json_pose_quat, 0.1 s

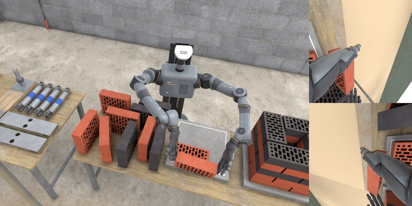R 770 9 372, 83 54 -13, -1 -21 -98, 27, tips 58 103 74, 33 139 101, 6 153 101, -23 154 82. L 783 226 371, 49 -86 12, -42 -11 90, 28, tips 58 -103 74, 33 -143 97, 6 -153 102, -23 -155 80. Base. Camera 1428 -132 1455, -69 -2 -72, -8 100 5
{"right": {"position": [0.770, 0.009, 0.372], "rotation": [0.551, -0.688, 0.301, -0.365], "gripper": 0.027, "thumb": [0.058, 0.103, 0.074], "index": [0.033, 0.139, 0.101], "middle": [0.006, 0.153, 0.101], "ring": [-0.023, 0.154, 0.082]}, "left": {"position": [0.783, 0.226, 0.371], "rotation": [0.667, 0.661, 0.029, 0.341], "gripper": 0.028, "thumb": [0.058, -0.103, 0.074], "index": [0.033, -0.143, 0.097], "middle": [0.006, -0.153, 0.102], "ring": [-0.023, -0.155, 0.080]}, "base": [0.000, 0.000, 0.000]}

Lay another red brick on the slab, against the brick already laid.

{"right": {"position": [0.769, 0.023, 0.437], "rotation": [0.587, -0.643, 0.328, -0.366], "index": [0.034, 0.142, 0.096], "ring": [-0.019, 0.115, 0.119]}, "left": {"position": [0.776, 0.199, 0.436], "rotation": [0.707, 0.625, 0.055, 0.327], "gripper": 0.026, "index": [0.033, -0.142, 0.097], "middle": [0.006, -0.151, 0.104], "ring": [-0.019, -0.117, 0.118]}}
